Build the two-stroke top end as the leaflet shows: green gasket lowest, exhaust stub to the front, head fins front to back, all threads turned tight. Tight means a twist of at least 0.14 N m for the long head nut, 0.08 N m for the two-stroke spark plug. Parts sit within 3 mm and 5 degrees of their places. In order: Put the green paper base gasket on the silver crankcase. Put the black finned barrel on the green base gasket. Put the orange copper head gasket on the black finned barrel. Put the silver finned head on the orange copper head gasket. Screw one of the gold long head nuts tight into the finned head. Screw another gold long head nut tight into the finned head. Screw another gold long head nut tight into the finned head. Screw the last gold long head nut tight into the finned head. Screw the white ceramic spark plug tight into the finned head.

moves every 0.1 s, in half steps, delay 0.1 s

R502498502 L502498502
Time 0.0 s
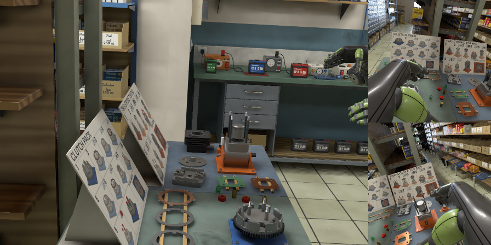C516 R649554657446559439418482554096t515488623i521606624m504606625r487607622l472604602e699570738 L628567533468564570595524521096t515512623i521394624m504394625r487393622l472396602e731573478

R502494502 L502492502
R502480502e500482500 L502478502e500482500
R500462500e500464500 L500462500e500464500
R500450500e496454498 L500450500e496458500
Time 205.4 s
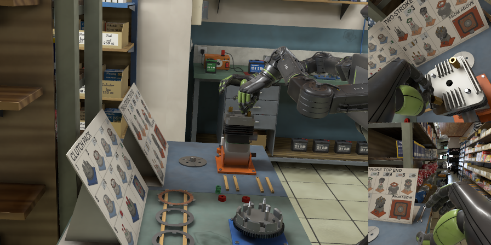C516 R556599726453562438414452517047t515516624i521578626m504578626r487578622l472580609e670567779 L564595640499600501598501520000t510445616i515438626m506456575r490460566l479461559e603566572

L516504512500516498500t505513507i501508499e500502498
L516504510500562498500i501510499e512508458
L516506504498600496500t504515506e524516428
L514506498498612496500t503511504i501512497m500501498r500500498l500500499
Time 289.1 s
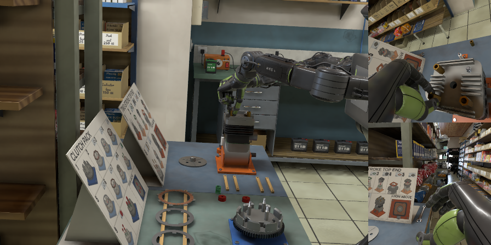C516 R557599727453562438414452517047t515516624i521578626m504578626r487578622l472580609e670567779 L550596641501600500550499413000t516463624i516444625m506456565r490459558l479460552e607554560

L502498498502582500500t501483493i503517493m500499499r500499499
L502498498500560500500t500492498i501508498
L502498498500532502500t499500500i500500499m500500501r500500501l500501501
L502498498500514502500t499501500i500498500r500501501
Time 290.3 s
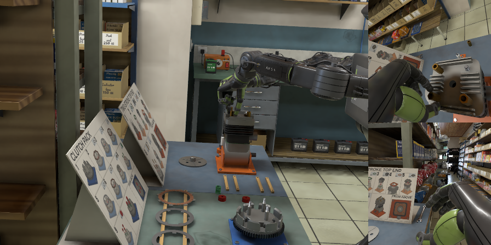C516 R557599727453562438414452517047t515516624i521578626m504578626r487578622l472580609e669567779 L550596640500600500558500418010t515471624i515435625m507457573r491460565l479461558e608551559

hold
Lm500500501r500500501
L502498496
hold
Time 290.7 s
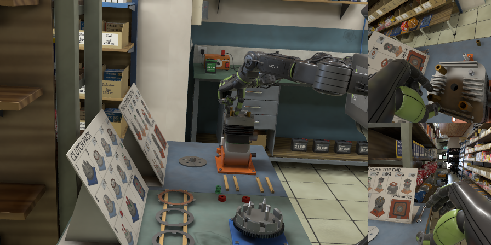C516 R556599727453562438414452517047t515516624i521578626m504578626r487578622l472580609e669567779 L550596641500600500564500423010t515471624i515435625m506456574r490460566l479461559e608549559

L504498496
hold
L502498496
hold
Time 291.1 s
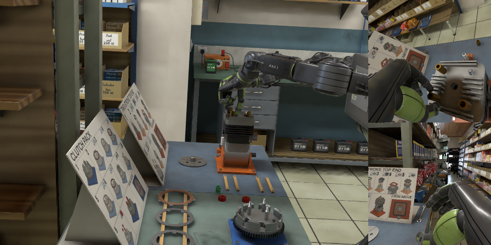C516 R557599727453562438414452517047t515516624i521578626m504578626r487578622l472580609e669567779 L550596640500600500564500423010t515471624i515435625m507457574r490460566l479461559e608549559

hold
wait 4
L504498500492494508500t501503500i500497500
L506498502484488516500
L508498504480484520500t500502500
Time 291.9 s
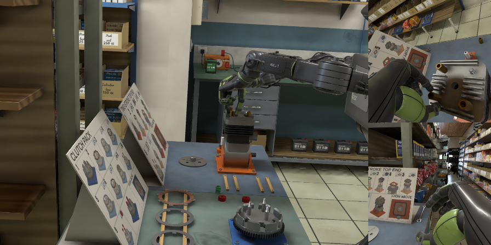C516 R557599727453562438414452517047t515516624i521578626m504578626r487578622l472580609e669567779 L550596640496600496566500425012t515473624i515434625m507457574r490460566l479461559e608548559

L508498504480484520500
L506498504480484520500
L504498502480486520500
L504498502478486518500
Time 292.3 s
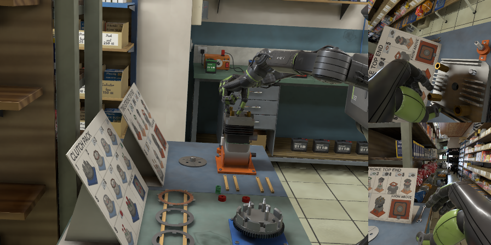C516 R557599727453562438414452517047t515516624i521578626m504578626r487578622l472580609e669567779 L550596641484597482573499432014t515474624i515432625m507457574r490460566l479461559e608541563

L506498504478484518500
L506500504478484518500
L504500504476486516500
L504502502476486516500
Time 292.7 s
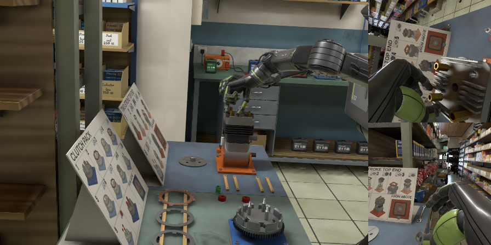C516 R557599727453562438414452517047t515516624i521578626m504578626r487578622l472580609e669567779 L550596641474589463581500442014t515474624i515432625m506457574r490460566l479461559e607537572

L502500502476486516500
L504500502476484514500e496486564
L504500502478486512500
L504500500486492508500
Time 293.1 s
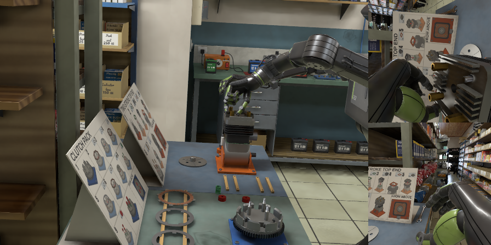C516 R557599727453562438414452517047t515516624i521578626m504578626r487578622l472580609e669567779 L550596642470578445588500452014t515474624i515432625m506457574r490460566l479461559e606534584

hold
hold
L498498494500496502500
L496498494498494502500t500495500i500504500
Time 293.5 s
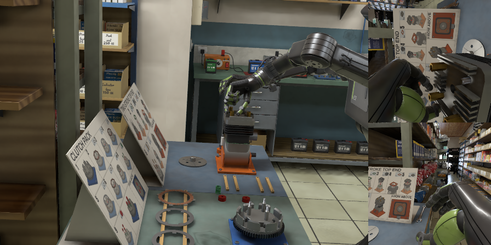C516 R557599727453562438414452517047t515516624i521578626m504578626r487578622l472580609e669567779 L550596641469575441589500454014t515474624i515432625m506457574r490460566l479461559e606533588

hold
Lt500495500i500504500
Lt500496500i500504500
Lt500496500i500504500
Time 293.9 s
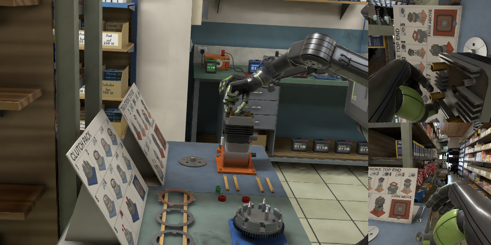C516 R557599727453562438414452517047t515516624i521578626m504578626r487578622l472580609e669567779 L550596641470574439590500456007t515469624i516436625m507457574r490460566l479461559e605533589

Lt500496500i500504500
Lt500501500i500504500
Li501504500
Lt500498500i500501500
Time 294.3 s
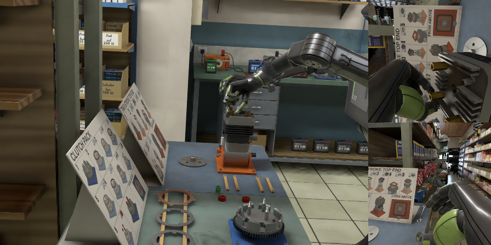C516 R557599727453562438414452517047t515516624i521578626m504578626r487578622l472580609e669567779 L550596641470574439590500456003t515467625i516441626m507457574r490460566l479461559e605533589

Lt502481494i503515494m500500499r500500499l500500499
Lt504466485i506530484m500500497r500500497l500500497
Lt506458476i508538475
L502498498500502500500i508537476m500500497r500500497l501499498
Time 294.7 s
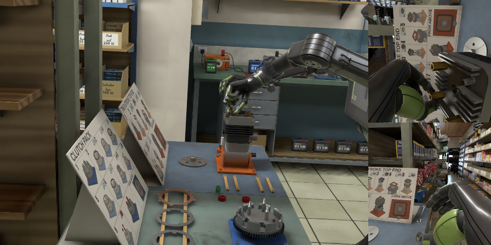C516 R557599727453562438414452517047t515516624i521578626m504578626r487578622l472580609e669567779 L550596641470574439590500456000t515465624i516443625m507456572r490460564l479460557e605533589

L504496498500512500500i508538476m500500497r500500497l501499498
L506496498502526500500m500500497l501499498
L506496496502532500500m500500497r500500497l500500498
L506496496500532500500
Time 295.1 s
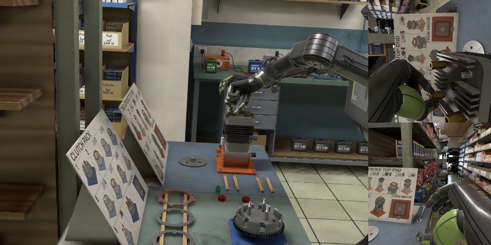C516 R557599727453562438414452517047t515516624i521578626m504578626r487578622l472580609e669567779 L550596641463574444584500445000t516464624i516443625m507456568r490460561l479459555e606533585

L506496496500532500500t505461478i509539475m500500497r500499497l500500498e508496462
L506498496500534500500
L506498496500534500500t504461478m500500497r499499498l500499498
L506496496502532500500
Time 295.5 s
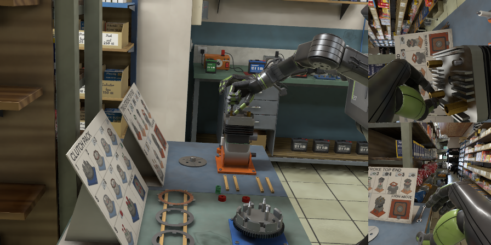C516 R557599727453562438414452517047t515516624i521578626m504578626r487578622l472580609e669567779 L550596641451574454568500427000t517463624i516442625m507456565r490459558l479459552e607532576

L504496496502532500500
L504496496502534500500i509540474m500499499r500499499e512500462
L506496496500534500500
L506498496500532500500
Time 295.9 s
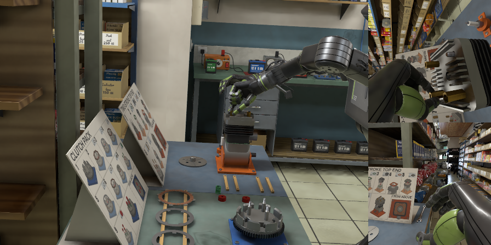C516 R557599727453562438414452517047t515516624i521578626m504578626r487578622l472580609e669567779 L550596640441574468548500412000t518463624i516442625m507456563r490458556l478459551e610533567

L504498496502530500500t502462479r500499499
L504496496502528500500
L504496498502518500500
Lt500463479i509541473
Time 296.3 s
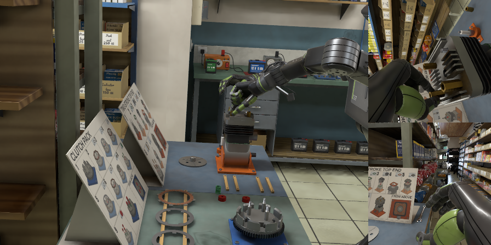C516 R557599727453562438414452517047t515516624i521578626m504578626r487578622l472580609e669567779 L550596640436574479531500405000t518462623i516441625m507455563r490457556l478459551e612534560

hold
hold
L502498500500500500500
hold
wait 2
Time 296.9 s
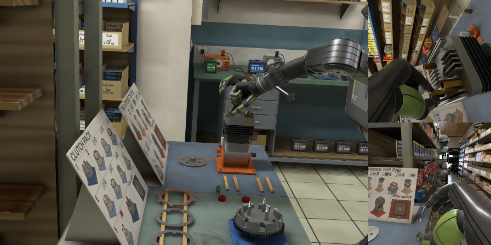C516 R557599727453562438414452517047t515516624i521578626m504578626r487578622l472580609e669567779 L550596640436574481528500404000t518462623i516441625m507455563r490457556l478459551e613534559

Lt498477490i505528487
Lt500496499i501505499
Lt500502500i500498500
Lt500503500i499496500
Lt499508499i499493499m500500502r500501501l500501501
Lt498510500i499492500m500499504r500503503l500501504
Lt497509500i499496500m500500505r500502506l500501503
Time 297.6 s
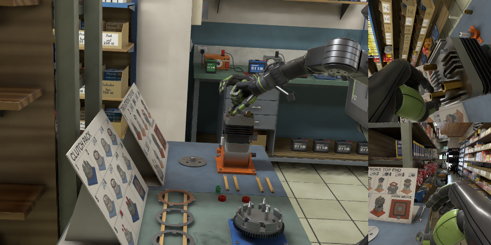C516 R557599727453562438414452517047t515516624i521578626m504578626r487578622l472580609e669567779 L550596641436574481528500404006t518467624i515436625m507455564r490458556l478459551e613534559

L502498494t498504501i500499500m500503505r500501504l501501505
Lm499502505r500500503l501501504
Lt499499501m499500505r500500502l501501504
Lt499499500r500500502l500500502
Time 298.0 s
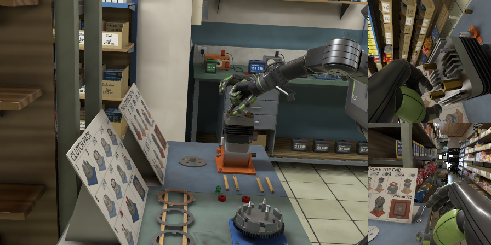C516 R557599727453562438414452517047t515516624i521578626m504578626r487578622l472580609e669567779 L550596640436574481528500404016t516475624i515432625m507457570r490460562l479461557e613534559

Lm500500502r500500502
Lm500500501r500500502l500500501
Lm500500501r500500502
hold
Ri500501500m500499499
Rt500495501i499506501m500491496r500496499
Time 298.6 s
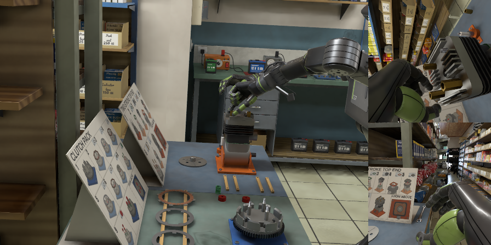C516 R557599727453562438414452517047t515516624i521578626m504578626r487578622l472580609e669567779 L550596640436574481528500404015t515474624i515432625m506457574r490460565l479461560e613534559

Rt500485501i497516501m501475482r501479490l502488499
Rt500477499i495522499m502471467r502465470l505468487
Rt501478498i496520497m502478457r502469453l506461465
Rm501491473r502485462l504477458
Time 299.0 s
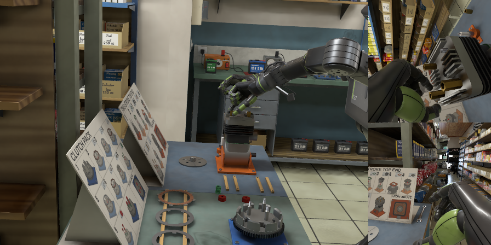C516 R557599727453562438414452517057t515502625i518594627m505552605r488554608l475563606e669567779 L550596640436574481528500404015t515474624i515432625m506457574r490460566l479461560e613534559

Rt500494499m500499487l501493468
Rm500500495l500499488
Rr500501495l500500495
hold
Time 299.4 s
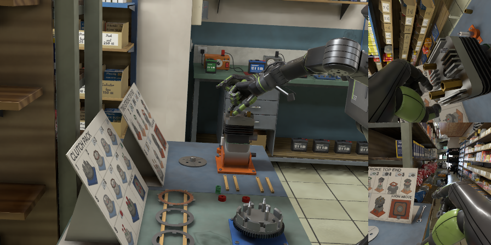C516 R557599727453562438414452517072t515488623i516605624m506544575r490539570l479538562e669567779 L550596640436574481528500404015t515474624i515432625m506457574r490460566l479461560e613534559

R502496496498500500500
R502496492496498500500
R502494486492498498500
R502492482488498496500
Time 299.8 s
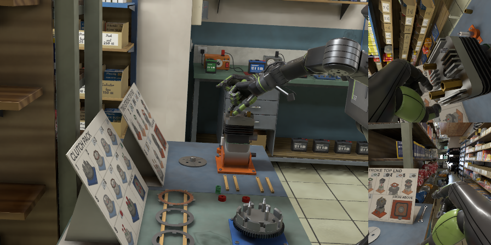C516 R557599726453561436414452518072t515488623i516605624m506544575r490540567l478539560e669567779 L550596640436574481528500404015t515474624i515432625m506457574r490460566l479461560e613534559

R502490476484496496500
R504488472480496496500
R504486468476496494500
R502482464472494494500
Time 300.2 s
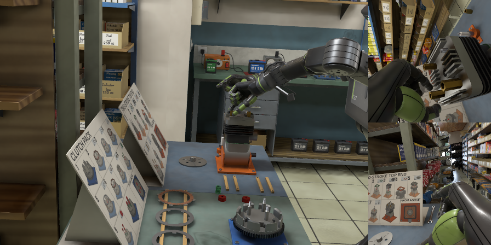C516 R557597722456555429412457521072t515488623i516605624m506544575r490540566l478539560e668569779 L550596640436574481528500404015t515474624i515432625m506457574r490460566l479461560e613534559

R502478462470494492500
R502476460466494492500e482506496
R500470458462492492500e478508494
R500466458458492490500e480514494
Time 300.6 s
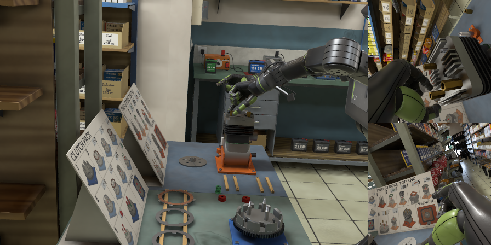C516 R557592713462539416409468526072t515488623i516605624m506544575r490540566l478539560e665570778 L550596640436574481528500404015t515474624i515432625m506457574r490460566l479461560e613534559

R500464456454492488500e480514494
R500460458452492488500
R498454462448492488500
R496454466446492486500e476516490
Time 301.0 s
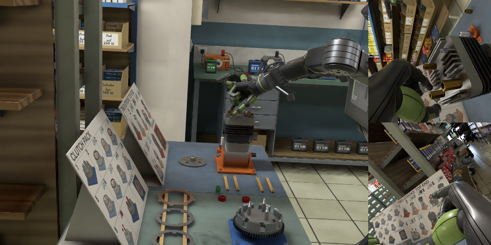C516 R556582703470508405405487528072t515488623i516605624m506544575r490540566l478539560e660573777 L550596640436574481528500404015t515474624i515432625m506457574r490460566l479461560e613534559

R494452472444492484500e472514488
R492452476440494484500e474516488
R490454482438494482500e472520486
R486456488438496480500e472522484
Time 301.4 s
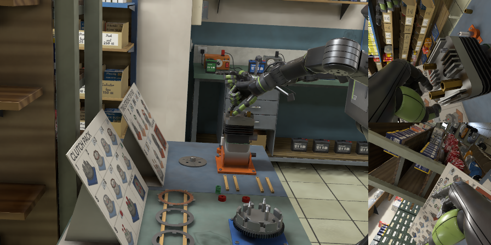C516 R554571698474469408403510524072t515488623i515605624m506544575r490540566l478539560e655577774 L550596640436574481528500404015t515474624i515432625m506457574r490460566l479461560e613534559

R480460494436496478500e470522482
R478466498434498476500e470522480
R474476504432498474500e470522480
R470486508432500472500
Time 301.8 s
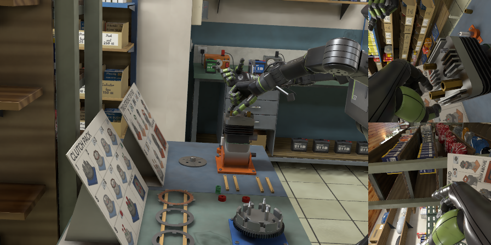C516 R549562699468435431407535511072t515488623i515605624m506544575r490540566l478539560e649581771 L550596640436574481528500404015t515474624i515432625m506457574r490460566l479461560e613534559

R468496510434500470500
R468508508434502466500
R466520508432502464500
R466526508432502462500
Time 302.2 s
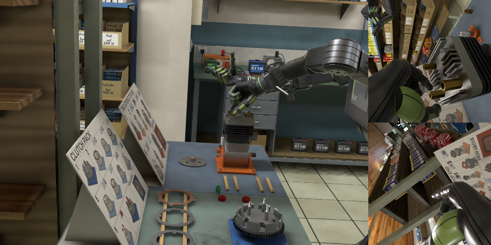C516 R541562703450419470418556488072t515488623i515605624m506544575r490540566l478539560e643586767 L550596640436574481528500404015t515474624i515432625m506457574r490460566l479461560e613534559

R468532510430502458500
R472534510428502456500
R478534508426502456500
R482536502424502456500
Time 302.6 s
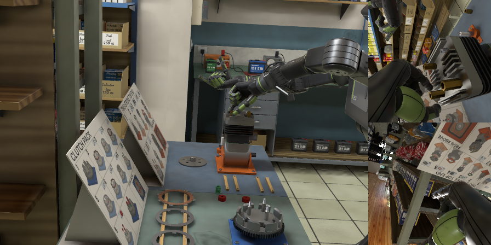C516 R533570707426434511436563456072t515488623i515605624m506544575r490540566l478539560e638589762 L550596640436574481528500404015t515474624i515432625m506457574r490460566l479461560e613534559

R488540496424502456500
R494544490426504454500
R498550488432506452500
R502554494440508452500
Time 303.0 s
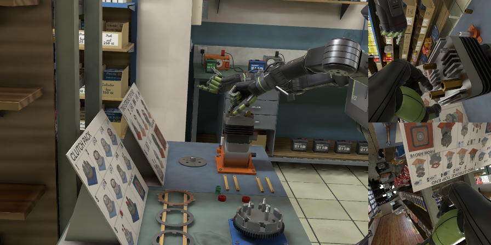C516 R529582707411476540454548426072t515488623i515605624m506544575r490540566l478539560e634590759 L550596640436574481528500404015t515474624i515432625m506457574r490460566l479461560e613534559

R506558504448512450500
R510560516454514450500e492482500
R512560526458518450500e494478504
R516558530462520450500e496480506
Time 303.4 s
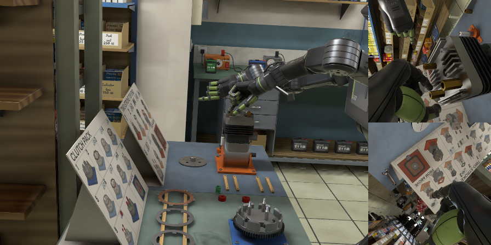C516 R531597710416526548461533414072t515488623i515605624m506544575r490540566l478539560e632588758 L550596640436574481528500404015t515474624i515432625m506457574r490460566l479461560e613534559

R522552526464518452500e498484506
R528540524466516456500e500484506
R532532518466516458500e500484506
R534526510468516458500e498486504
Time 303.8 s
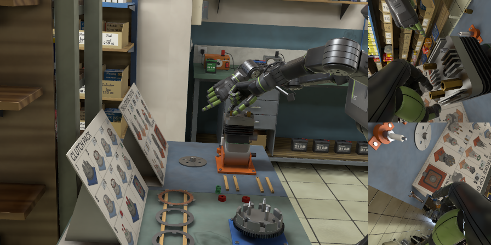C516 R536609716438564546459523412072t515488623i515605624m506544575r490540566l478539560e632585759 L550596640436574481528500404015t515474624i515432625m506457574r490460566l479461560e613534559

R534518506468514460500e496486502
R532510502470512464500e498484504
R532502498470512468500e500488504
R532498496472510470500e500492502
